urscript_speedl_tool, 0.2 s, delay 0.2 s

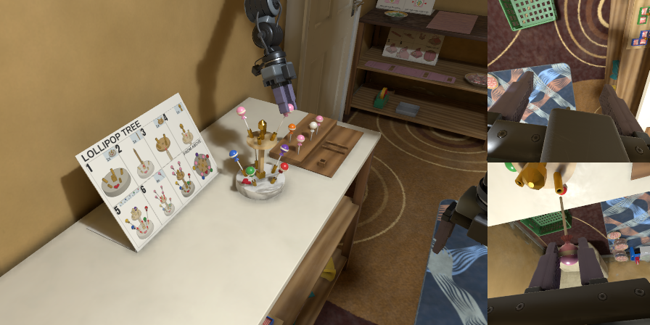R 129 521 1023, 29 85 -44, 65 16 74, 27. L 376 506 445, 0 100 0, -68 0 73, 94. Base. Camera 814, 0 57 82, 100 -1 0

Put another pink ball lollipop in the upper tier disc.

speedl(in_tool([0.023, 0.001, 0.006, 0.01, -0.03, 0.00]), a=5) # right
rq_move(255) # right
speedl(in_tool([0.000, 0.000, 0.000, 0.00, 0.00, 0.00]), a=5) # left
rq_move(0) # left
set_base([0.000, 0.000, 0.00])
